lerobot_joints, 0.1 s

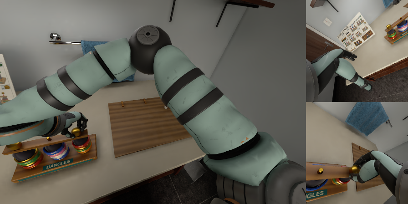R joints 125 28 -104 96 -128 112 -73, 506 -21 135, 0 0 -100, 60 -80 0, 19, tips 12 22 104, 18 55 105, 3 53 104. L joints -25 84 80 131 134 -111 69, 337 401 305, 0 0 -100, -100 0 0, 81, tips 13 10 103, 18 -89 104, 3 -90 105. Torso joints 160. Base. Head -37 31. Camera 188 -51 520, 55 -51 -66, -58 -80 14
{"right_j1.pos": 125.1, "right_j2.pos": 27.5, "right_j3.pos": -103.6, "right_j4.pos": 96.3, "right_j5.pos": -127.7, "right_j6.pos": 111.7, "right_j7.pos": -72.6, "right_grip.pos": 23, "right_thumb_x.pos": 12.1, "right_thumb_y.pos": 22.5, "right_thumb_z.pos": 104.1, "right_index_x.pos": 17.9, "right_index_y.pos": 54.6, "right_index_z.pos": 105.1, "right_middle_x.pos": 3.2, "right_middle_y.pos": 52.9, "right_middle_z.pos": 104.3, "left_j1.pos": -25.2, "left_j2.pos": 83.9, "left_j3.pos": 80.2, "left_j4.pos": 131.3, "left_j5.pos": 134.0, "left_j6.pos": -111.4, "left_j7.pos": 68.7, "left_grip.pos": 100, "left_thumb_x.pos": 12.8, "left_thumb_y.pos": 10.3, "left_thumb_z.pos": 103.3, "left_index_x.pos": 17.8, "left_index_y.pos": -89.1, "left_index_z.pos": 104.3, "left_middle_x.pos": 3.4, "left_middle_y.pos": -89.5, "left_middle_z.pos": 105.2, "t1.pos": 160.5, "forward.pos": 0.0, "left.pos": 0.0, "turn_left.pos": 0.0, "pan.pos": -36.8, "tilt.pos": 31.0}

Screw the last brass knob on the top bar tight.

{"right_j1.pos": 124.8, "right_j2.pos": 24.9, "right_j3.pos": -103.9, "right_j4.pos": 90.1, "right_j5.pos": -124.1, "right_j6.pos": 117.3, "right_j7.pos": -68.9, "right_grip.pos": 5, "right_thumb_x.pos": 15.1, "right_thumb_y.pos": 48.5, "right_thumb_z.pos": 94.1, "right_index_x.pos": 16.9, "right_index_y.pos": 36.6, "right_index_z.pos": 98.1, "right_middle_x.pos": 4.2, "right_middle_y.pos": 44.9, "right_middle_z.pos": 101.4, "left_j1.pos": -25.2, "left_j2.pos": 84.1, "left_j3.pos": 80.1, "left_j4.pos": 131.3, "left_j5.pos": 133.9, "left_j6.pos": -111.4, "left_j7.pos": 68.7, "left_grip.pos": 100, "left_thumb_x.pos": 12.8, "left_thumb_y.pos": 10.3, "left_thumb_z.pos": 103.3, "left_index_x.pos": 17.8, "left_index_y.pos": -89.1, "left_index_z.pos": 104.3, "left_middle_x.pos": 3.4, "left_middle_y.pos": -89.5, "left_middle_z.pos": 105.2, "t1.pos": 160.5, "forward.pos": 0.0, "left.pos": 0.0, "turn_left.pos": 0.0, "pan.pos": -36.7, "tilt.pos": 31.0}
